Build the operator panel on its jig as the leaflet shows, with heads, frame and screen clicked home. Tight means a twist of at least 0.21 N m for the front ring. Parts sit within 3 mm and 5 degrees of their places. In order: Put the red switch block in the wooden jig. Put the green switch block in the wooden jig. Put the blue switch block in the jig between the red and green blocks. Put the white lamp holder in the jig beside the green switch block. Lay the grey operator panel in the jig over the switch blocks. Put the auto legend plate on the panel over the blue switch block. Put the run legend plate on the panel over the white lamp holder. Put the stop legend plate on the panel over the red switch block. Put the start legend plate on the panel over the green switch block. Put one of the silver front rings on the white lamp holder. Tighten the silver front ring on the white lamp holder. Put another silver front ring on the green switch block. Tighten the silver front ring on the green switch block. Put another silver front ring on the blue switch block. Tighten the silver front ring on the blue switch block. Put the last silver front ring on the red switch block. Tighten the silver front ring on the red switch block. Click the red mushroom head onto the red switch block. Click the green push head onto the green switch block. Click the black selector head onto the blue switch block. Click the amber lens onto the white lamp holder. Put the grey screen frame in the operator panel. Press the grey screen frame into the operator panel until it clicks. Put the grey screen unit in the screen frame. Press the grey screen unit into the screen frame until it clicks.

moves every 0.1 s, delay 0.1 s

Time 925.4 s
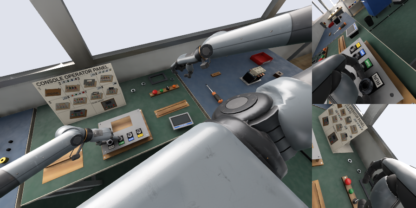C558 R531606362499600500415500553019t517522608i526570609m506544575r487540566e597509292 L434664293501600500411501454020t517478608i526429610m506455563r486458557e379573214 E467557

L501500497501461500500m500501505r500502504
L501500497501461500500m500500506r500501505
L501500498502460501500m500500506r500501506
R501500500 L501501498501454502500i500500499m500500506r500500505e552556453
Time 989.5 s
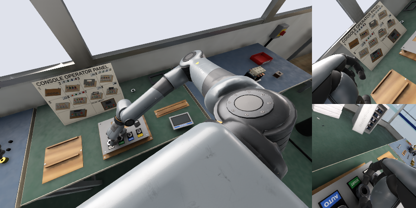C558 R446664295500600499430499429011t516527608i526565609m506544566r487541559e535571338 L366605258500600501513501401019t518479608i526430609m506456575r487460567e402513165 E467557

R502499499500537501500t504512495i499488494m500501498
R502500499501540501500t503511496r500501499
R502500499501547500500t503509496i499489494
R503501499501554500500t504508497i499490495
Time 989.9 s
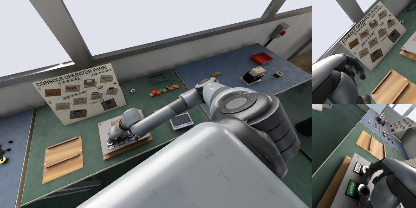C558 R446663295498600499401498485012t515527608i526565610m506545563r487542557e553592325 L366606258500600501513501401019t518479608i526430609m506456575r487460567e402513164 E467557

R503500499501557501500i499491495
R503500498502558500500t503505498i500494497
R502500498502558499500t501501499i500498499
R502500498501547500500t499499500i500499500
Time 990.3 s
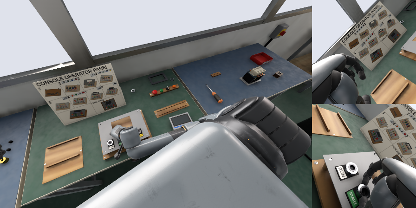C558 R446663295498600501424498565012t516527607i526566610m506545563r486542556e558614295 L366606258500600501513501401019t518479608i526430609m506456575r487460567e402513165 E467557

R501501499501508500500t500498500i500501500
R500502500501470499500t500497501i500501500
R500502502500452499500t500497500i500502499e522478552
R500500502499449500500t502503500i500499499m500499512r500498510
